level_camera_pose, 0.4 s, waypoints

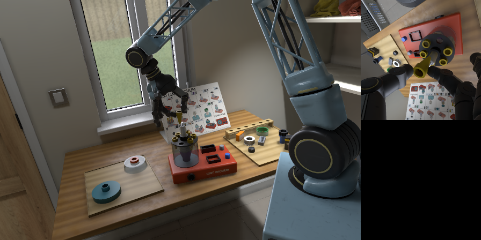R -50 371 948, 39 91 15, -91 36 19, 24, tips 0 -26 175, 30 95 176, 0 22 178, -30 95 176. Base. Camera 699, -4 40 92, 99 10 0
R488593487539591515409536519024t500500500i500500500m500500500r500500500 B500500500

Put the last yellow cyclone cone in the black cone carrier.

R485611485539591516408536516009t500507498i500501500m500491497r500501500
